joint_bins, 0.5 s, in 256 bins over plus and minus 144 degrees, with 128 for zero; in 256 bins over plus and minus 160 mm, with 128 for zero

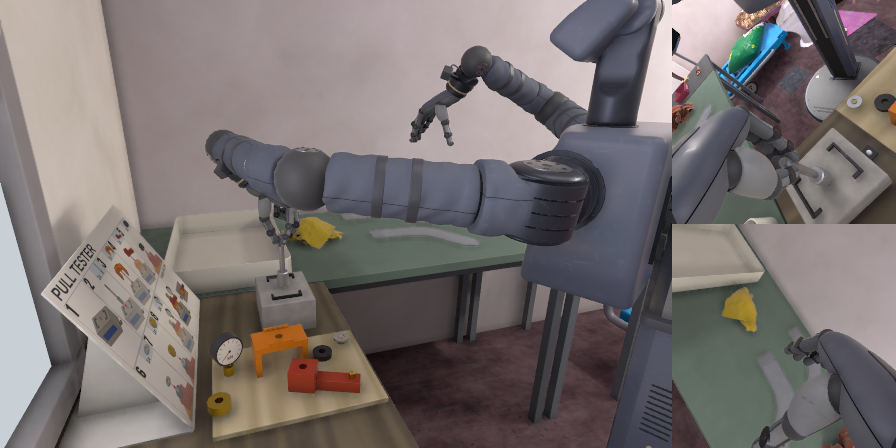R joints 111 47 -75 112 81 -97 64, 500 -169 364, 0 0 -100, 100 0 0, 96, tips 15 -12 123, 21 106 124, 4 106 125, -13 107 122, -28 104 102. L joints 96 41 -95 53 128 -110 -115, 556 318 194, 0 -1 -100, 68 74 -1, 1, tips 17 -38 124, 24 -55 126, 5 -54 124, -10 -43 56, -22 -42 51. Torso joints 609. Base. Camera -125 812 505, 68 -66 -32, -70 -71 -1

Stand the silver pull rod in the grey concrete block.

128 128 128 128 128 128 128 255 128 128 128 128 128 128 128 128 128 128 128 128 128 128 128 129 125 125 126 128 125 121 0 128 128 128 128 128 128 128 128 128 128 128 128 128 128 128 127 128 128 128
